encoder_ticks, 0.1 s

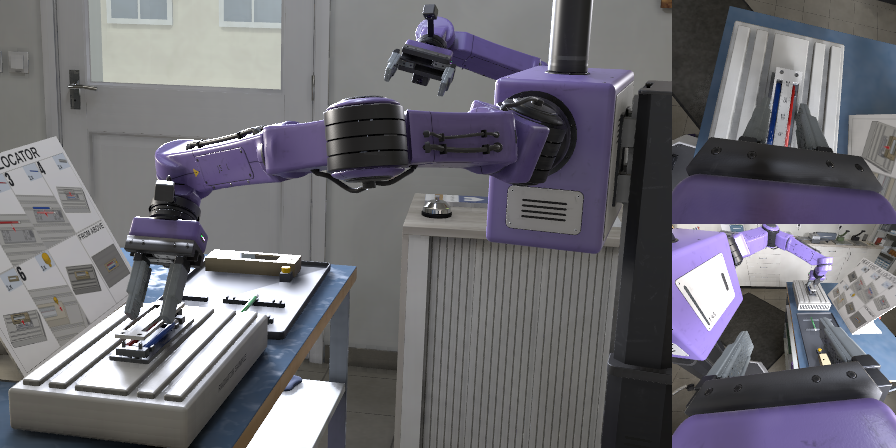R joints 141 93 58 122 136 87 -103, 356 -205 1220, -9 94 -32, 96 17 22, 94. L joints 108 68 60 96 21 123 84, 485 519 966, -10 62 -78, 99 16 0, 38. Torso joints 767. Camera -156 1518 1364, 35 -91 -23, -93 -37 2
3657,3109,2712,3434,3598,3043,877,94,3273,2818,2728,3139,2289,3450,3003,38,767

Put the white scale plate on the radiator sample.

3657,3110,2712,3434,3597,3043,877,94,3268,2817,2729,3138,2291,3445,3008,28,767
